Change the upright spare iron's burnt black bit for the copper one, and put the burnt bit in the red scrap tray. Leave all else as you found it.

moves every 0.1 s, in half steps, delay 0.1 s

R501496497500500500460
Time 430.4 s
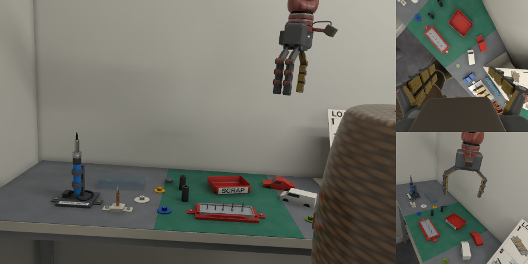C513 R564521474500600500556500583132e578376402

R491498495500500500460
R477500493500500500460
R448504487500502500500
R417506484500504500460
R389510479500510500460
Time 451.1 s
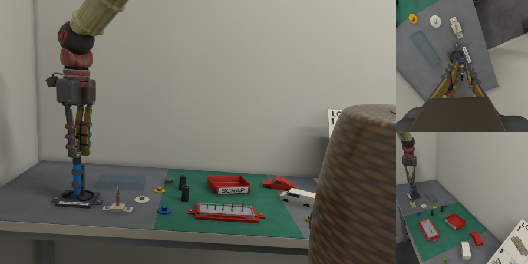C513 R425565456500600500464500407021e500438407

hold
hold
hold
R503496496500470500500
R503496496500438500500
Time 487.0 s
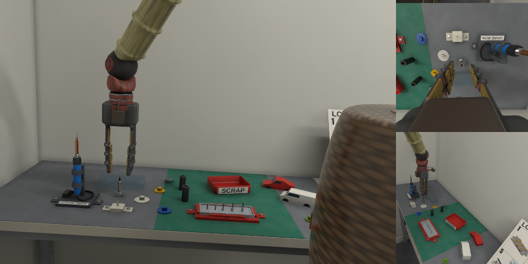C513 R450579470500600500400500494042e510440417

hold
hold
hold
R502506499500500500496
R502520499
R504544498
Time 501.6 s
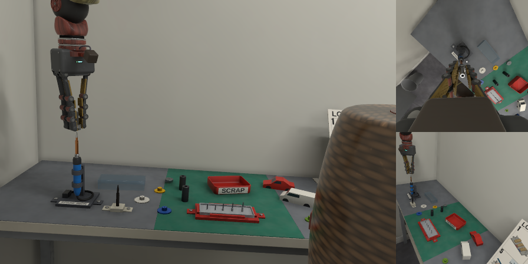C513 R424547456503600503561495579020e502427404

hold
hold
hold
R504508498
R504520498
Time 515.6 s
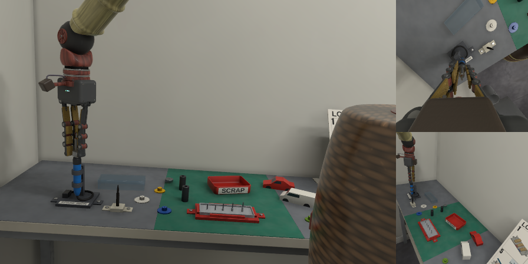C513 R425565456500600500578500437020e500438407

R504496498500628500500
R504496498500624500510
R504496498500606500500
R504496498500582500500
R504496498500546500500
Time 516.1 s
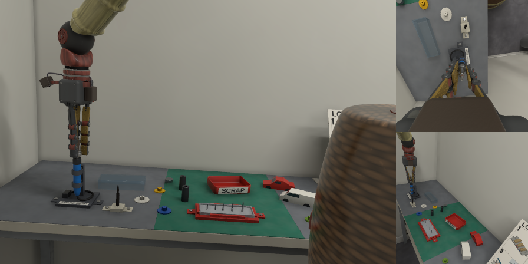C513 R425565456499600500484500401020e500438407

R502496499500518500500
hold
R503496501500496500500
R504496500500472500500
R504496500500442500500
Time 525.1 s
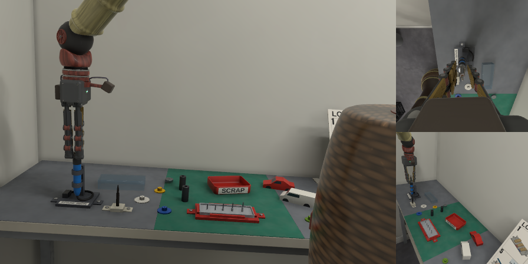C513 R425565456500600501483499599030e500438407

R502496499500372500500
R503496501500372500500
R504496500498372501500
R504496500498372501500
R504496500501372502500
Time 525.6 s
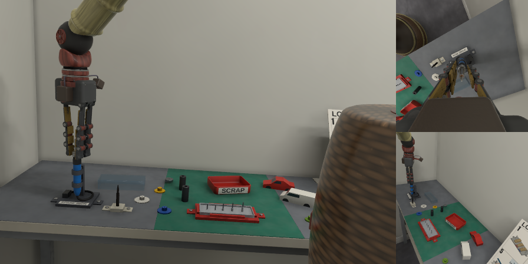C513 R424565456500600500404500529030e500438407

R504496500501374502480
R504496498501392502500
R502496499500418500500
R503496501500452500500
R503496501
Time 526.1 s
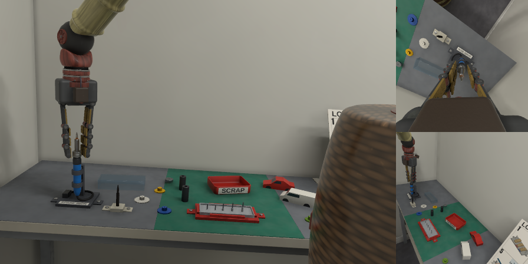C513 R425565455500600500422500437030e500438407

hold
hold
hold
hold
R504496498500528500500
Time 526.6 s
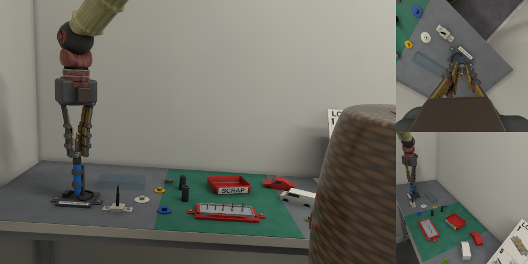C513 R425565456500600500428500431020e500438407

R502496499500560500500
R502496499500594500500
R502496499500614500500
R502496499500626500500
R502496499500628500500
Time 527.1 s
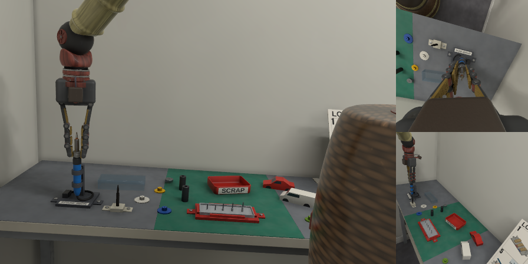C513 R425565456500600500402500481020e500438407

R502496499500628500500
R502496499500628500500
R502496499500628500500
R503496501500628500500
R503496501498628501500
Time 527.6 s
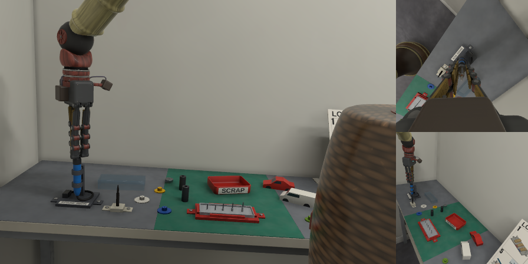C513 R425565456500600501439499579020e500438407

R503496501498628501500
R503496501500628500500
R503496501500628500500
R503496501500628500500
R503496501500630500500
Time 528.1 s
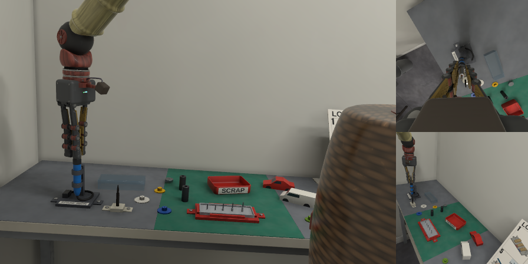C513 R425565456500600501544499590020e500439407

R503496501500630500500
R504496500500628500500
R504496500500628500500
R504496500500628500500
R504496500500628500500
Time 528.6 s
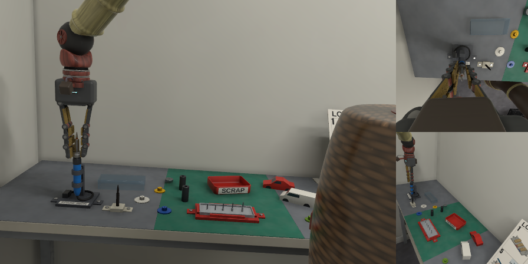C513 R425565456500600500600500500020e500439407

R504496498500628500500
R504496498500628500500
R504496498500628500500
R504496498500628500500
R504496498500626500510
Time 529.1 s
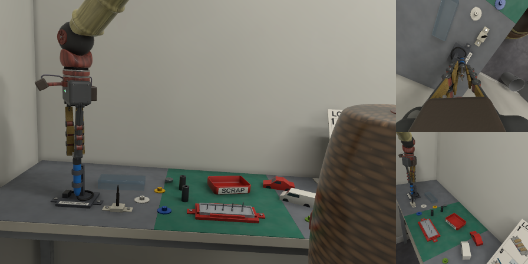C513 R425565456500600500544500410020e500438407

R504496498500608500500
R504496498500584500500
R504496498500548500500
hold
hold
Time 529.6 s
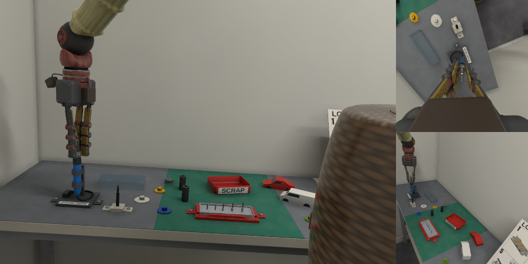C513 R425565456500600500464500407022e500438407

R503496501500494500500
R503496501500472500500
R503496501500442500500
R503496501498408501500
R504496498498386501500
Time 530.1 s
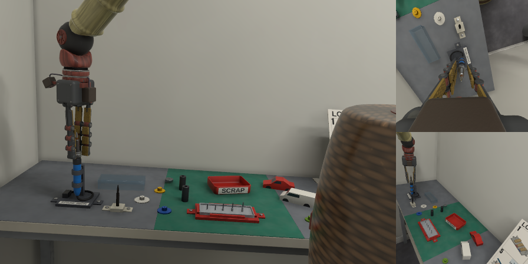C513 R425565456500600500481501402030e500438407

R504496500501376502500
R504496500501372502500
R504496500500372500500
R503496501500372500500
R503496501500372500500
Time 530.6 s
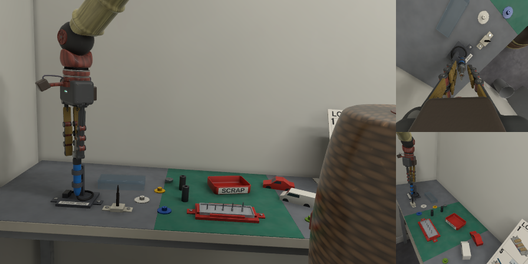C513 R425565456500600500576500435030e500438407

R504496498500372500500
R504496498500372500500
R504496498500372500500
R504496500500372500500
R503498501500372500500
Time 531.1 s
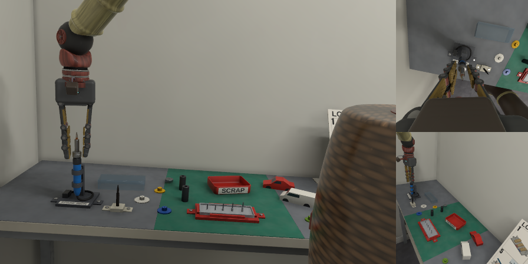C513 R425565455500600500592500539030e500438407

R503498501498372501500
R503496501498372501500
R504496500501372502500
R504496500501372502500
R504496498500372500500
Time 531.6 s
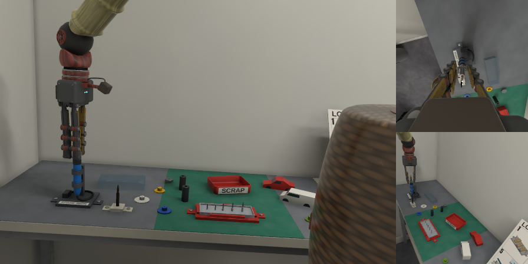C513 R424565456500600500505500600030e500439407

R503494501500372500500
R503496501501372502500
R504498500501372502500
R504496498500372500500
R504496498500370500500
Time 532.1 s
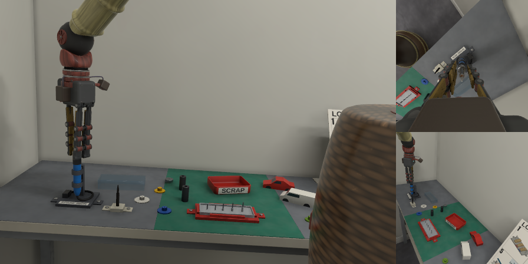C513 R425565456500600500413500549030e500438407

R502496499500372500500
R504498500501376502480
R503496501501392502500
R504494500500416500500
R504494500500452500500
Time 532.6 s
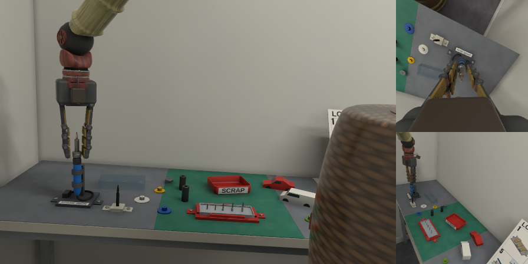C513 R425565456500600500415500447030e500438407

hold
hold
R502496499
hold
hold
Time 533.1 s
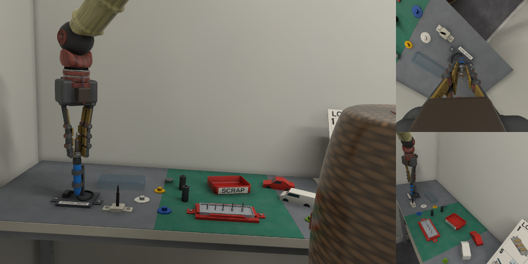C513 R425565456500600500428500431020e500438407

hold
R502496499500528500500
R502496499500560500500
R502496499500594500500
R502496499500614500500
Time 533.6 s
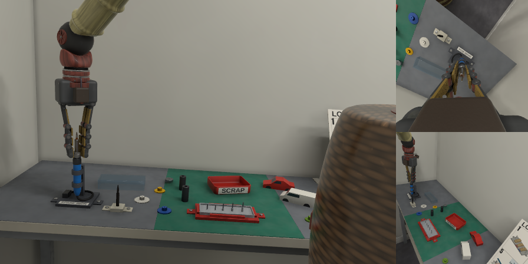C513 R425565456500600500416500445020e500439407

R500496500500626500500
R500496500500628500500
R501496502500630500500
R503496501500630500500
R503496501500630500500
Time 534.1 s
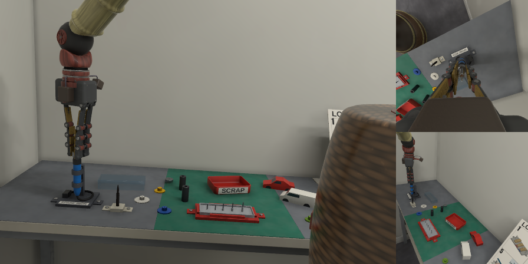C513 R425565456500600500411500545020e500439407

R503496501500628500500
R503496501500628500500
R503496501500628500500
R503496501500630500500
R503496501500630500500
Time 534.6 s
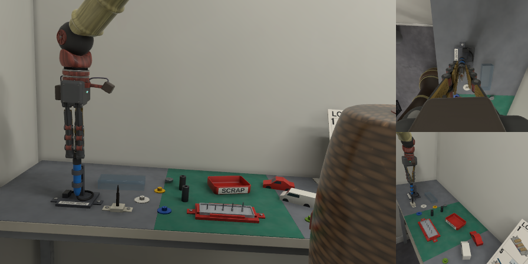C513 R425565456500600500501500600020e500439407

R504496500500628500500
R504496500500628500500
R504496500500628500500
R504496500500628500500
R504496498500628500500
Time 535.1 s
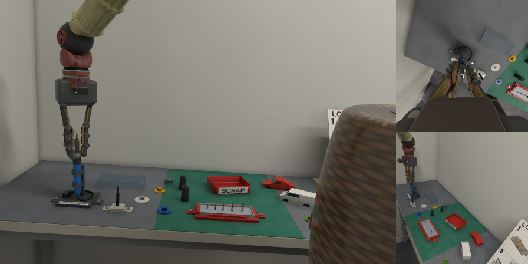C513 R425565456500600500590500543020e500439407

R504496498500630500500
R504496498500630500500
R504496498500628500500
R504496498500628500500
R504496498500628500500
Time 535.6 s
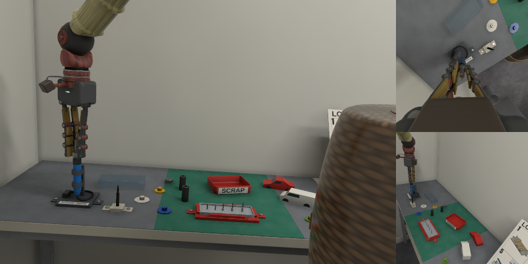C513 R425565456500600500578500438020e500439407

R504496498500628500500
R502496499500624500510
R502496499500608500500
R502496499500584500500
R502496499500548500500
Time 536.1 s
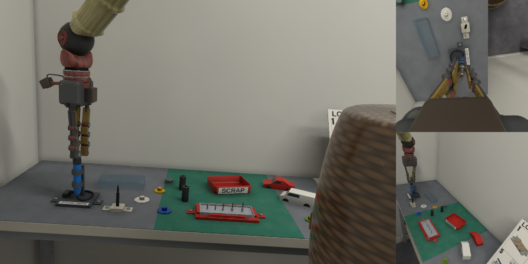C513 R425565456500600500484500401020e500438407

hold
hold
R504496500500496500500
R504496500500484500500
R504496500500462500500
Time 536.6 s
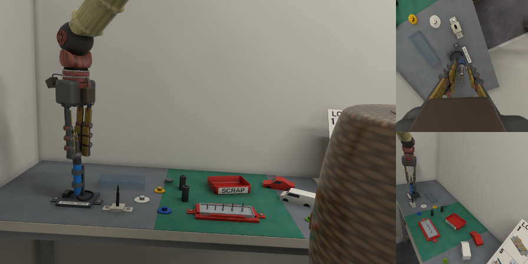C513 R425565456500600500464500407030e500438407

R504496498500428500500
R502496499498398501500
R503496501498380501500
R504498503501376502500
R504498500501376502500
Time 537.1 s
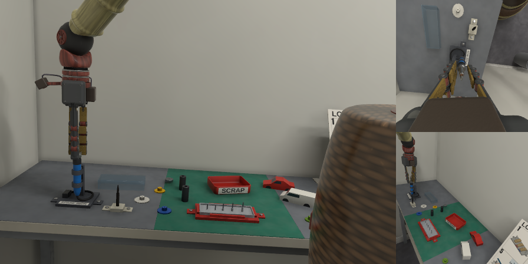C513 R424565456500600500529500404030e500439407

R504496500500378500500
R504494500500378500500
R503496501500376500500
R504496500500376500500
R503496501500376500500
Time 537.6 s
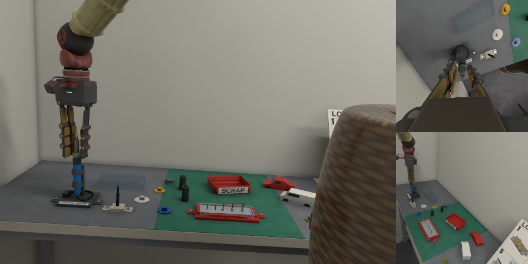C513 R425565456500600500598500480030e500439407

R504496500500378500500
R503496501500378500500
R504496500500376500500
R503496501501380502480
R504498500501408502500
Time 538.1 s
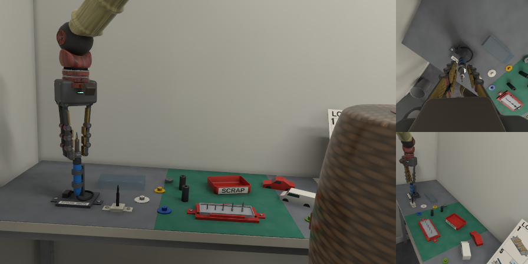C513 R424565456500600500565499576030e500439407

R504496500500440500500
R503496501500470500500
hold
hold
R503496501
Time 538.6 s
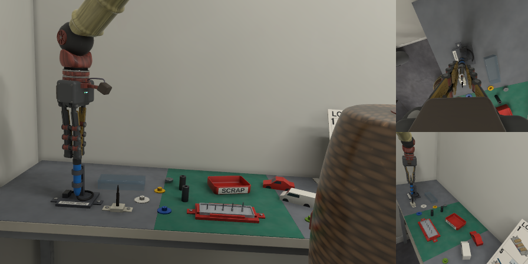C513 R425565456500600500521500598021e500439407

hold
hold
hold
R503496501500516500500
R503496501500538500500
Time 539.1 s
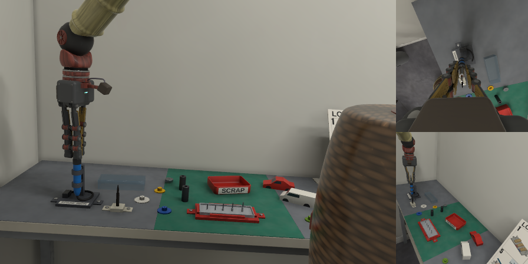C513 R425565456500600501521499598020e500439407

R503496501500572500500
R504496500500602500500
R504496500500620500500
R504496500500622500500
R504496500500622500500
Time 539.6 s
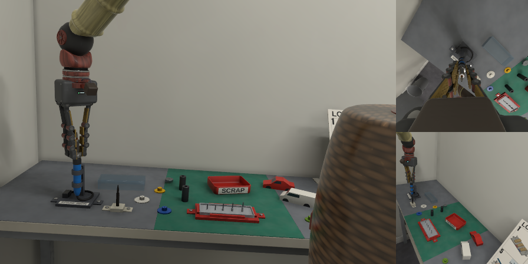C513 R425565456500600500577500564020e500439407

R504496500500622500500
R504496498500622500500
R504496498500620500500
R504496498500620500500
R504496498500620500500
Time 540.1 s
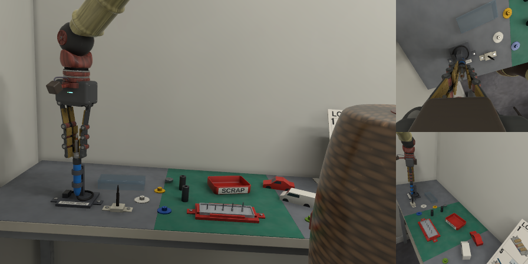C513 R425566456500600500594500465020e500439407

R504496498500622500500
R504496498500618500500
R504496498500594500500
R506496499500564500500
R511496499500544500500
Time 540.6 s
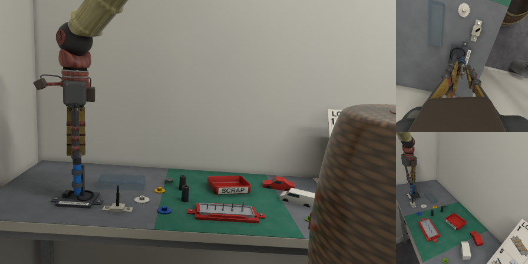C513 R424566456500600500524500403021e500439407

R510496498500538500500
R508496498499530498500
R506496499499520498500
R506496499500512500500
hold
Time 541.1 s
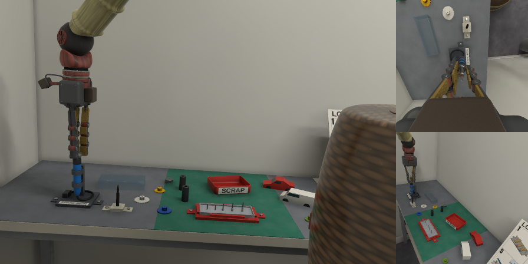C513 R425565456500600500495500400020e500438407

hold
R504496498499512498500
R504496498499520498500
R504498498500518500500
hold
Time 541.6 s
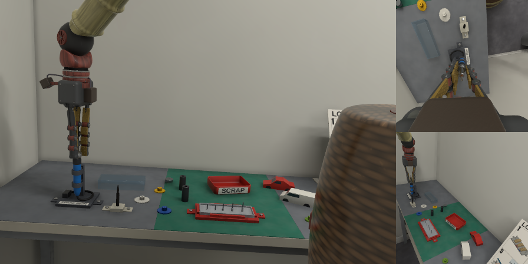C513 R425565456500600500486500401020e500438407

hold
R504498498500500500518
hold
hold
hold
hold
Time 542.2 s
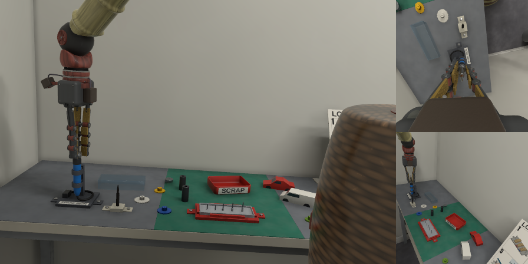C513 R425566456500600501483501401022e500438407

R503494501
hold
hold
hold
hold
R504484498498500501494
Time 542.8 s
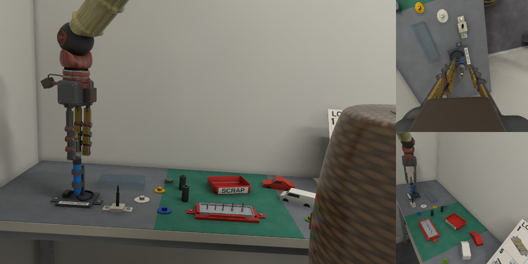C513 R425566456500600501483501401038e500438407

R504466498
R503432501
R507406501
R514396498500496500500
R529404495499488498500
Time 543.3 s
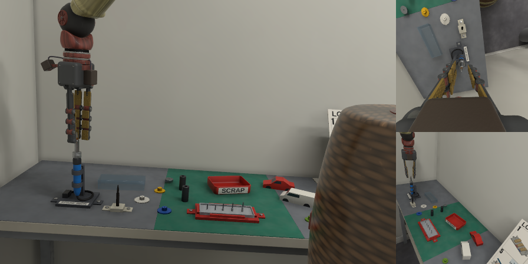C513 R425552456499600500483500401032e502430406

R555430490499472498500
R581458484499456498500
R603492480500442500500
R609516478500432500500
R594548480499430498500
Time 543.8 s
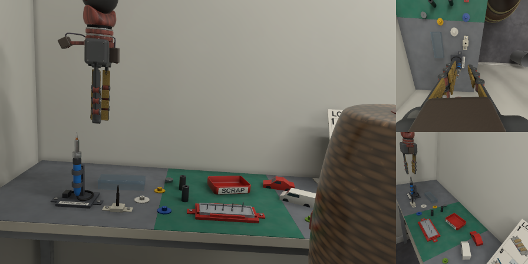C513 R442541452499600501517501402032e512411402

R569576487499432498500
R539606493499430498500
R516618497500428500500
R506612499500440500500
R506594499502458499500
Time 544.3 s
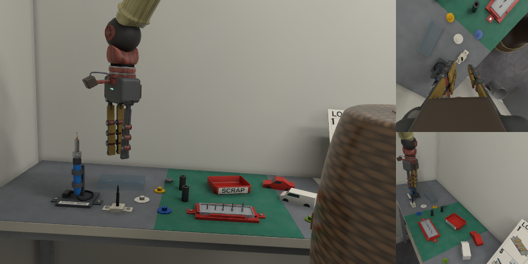C513 R454564450500600499571500430032e514417405

R505562497503478501500
R503536496501490502500
R502512499
R503504501
hold
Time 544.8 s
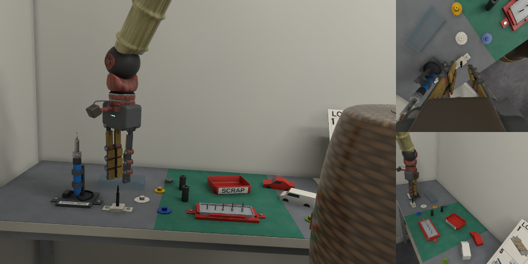C513 R455577449500600500581500441032e510427408

hold
hold
R503506501500500500496
R503518501
R504538503
R502550504
